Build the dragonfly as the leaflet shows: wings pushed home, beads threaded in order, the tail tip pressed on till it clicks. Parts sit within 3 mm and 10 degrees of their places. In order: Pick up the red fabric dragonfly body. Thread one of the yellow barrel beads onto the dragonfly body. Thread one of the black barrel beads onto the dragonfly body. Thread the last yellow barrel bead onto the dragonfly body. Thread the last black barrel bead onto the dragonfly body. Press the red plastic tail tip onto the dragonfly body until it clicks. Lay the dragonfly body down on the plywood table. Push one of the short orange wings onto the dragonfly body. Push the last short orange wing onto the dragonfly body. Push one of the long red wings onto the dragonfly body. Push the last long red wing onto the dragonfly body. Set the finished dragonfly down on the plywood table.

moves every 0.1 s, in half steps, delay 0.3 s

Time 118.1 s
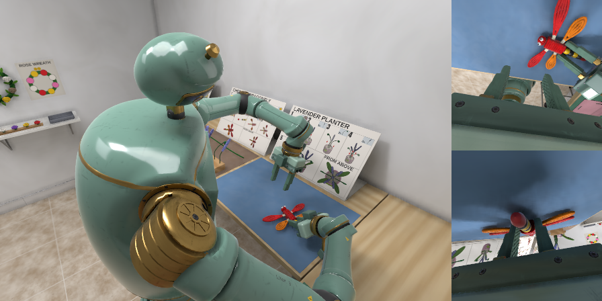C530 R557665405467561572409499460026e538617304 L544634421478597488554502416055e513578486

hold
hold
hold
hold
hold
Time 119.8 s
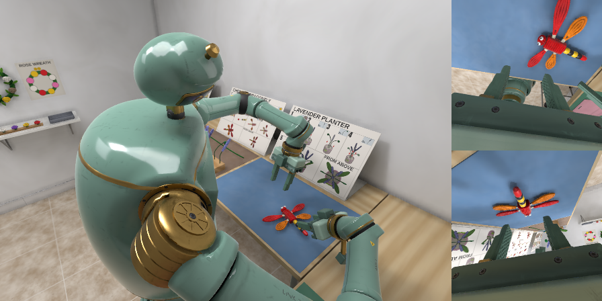C530 R562646389468561572408499460055e541609289 L544634421478597488554502416055e513578486

R499496498
hold
hold
hold
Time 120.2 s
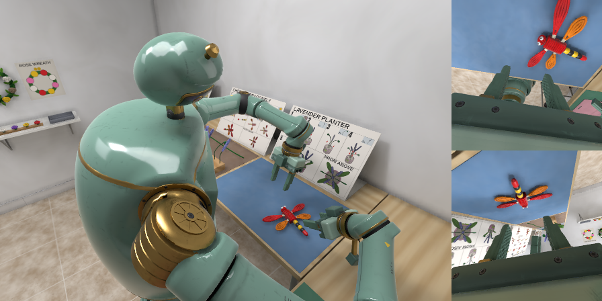C530 R563638383468561572409499459055e541604283 L544634421478597488554502416055e513578486

hold
hold
hold
hold
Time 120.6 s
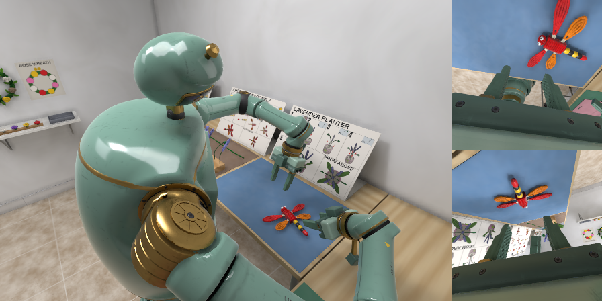C530 R563638383467561572409499459055e541604283 L544634421478597488554502416055e513578486

hold
hold
hold
hold
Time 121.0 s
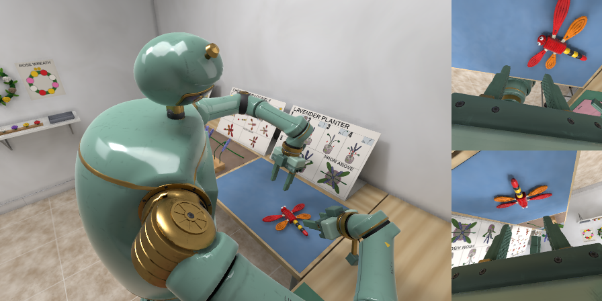C530 R563638383467561572409499459055e541604283 L544634421478597488554502416055e513578486

done
